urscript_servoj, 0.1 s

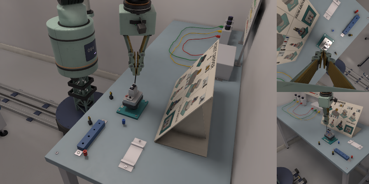R joints 33 33 107 2 43 -153, 634 -381 188, -2 5 -100, -88 -47 0, 3. Torso joints 159. Camera 928 -1038 629, -31 73 -61, 91 41 2
servoj([0.5763, 0.5788, 1.8643, 0.0425, 0.7440, -2.6705])
rq_move(251)
set_torso([0.159])

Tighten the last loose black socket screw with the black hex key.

servoj([0.5746, 0.5930, 1.8717, 0.0428, 0.7249, -2.6697])
rq_move(255)
